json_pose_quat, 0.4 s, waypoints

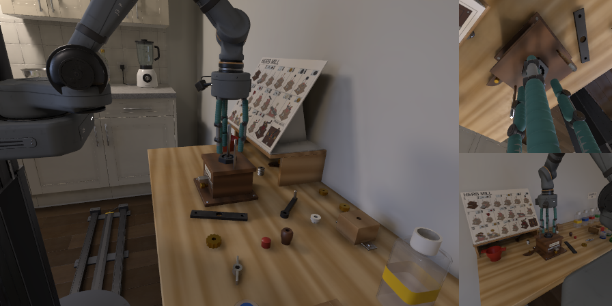R 525 -80 141, 0 0 -100, 0 -100 0, 55. Base. Camera 303 -732 381, 31 88 -36, 95 -31 4
{"arm": {"position": [0.525, -0.080, 0.141], "rotation": [0.001, 1.000, 0.001, 0.000], "gripper": 0.055}, "base": [0.000, 0.000, 0.000]}

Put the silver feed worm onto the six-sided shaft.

{"arm": {"position": [0.530, -0.071, 0.233], "rotation": [0.024, 0.999, 0.044, 0.016]}}
